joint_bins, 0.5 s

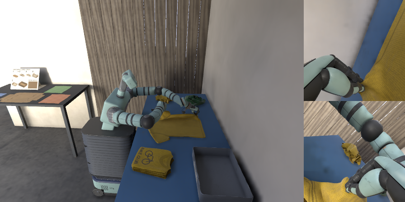R joints 109 58 -77 114 122 -32 -11, 476 53 97, 1 37 -93, 3 93 37, 0, tips 11 34 104, 17 35 103, 3 40 106. L joints 111 34 -86 58 66 -74 72, 798 111 45, 26 36 -89, -96 12 -23, 0, tips 14 -32 105, 18 -42 106, 4 -40 104. Torso joints 95. Base. Camera 542 -1346 848, -10 90 -42, 99 10 -2

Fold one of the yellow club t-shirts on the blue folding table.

79 149 150 141 143 134 77 0 128 128 128 128 128 128 128 128 128 129 103 123 105 125 119 125 0 128 128 128 128 128 128 128 128 128 129 128 128 128
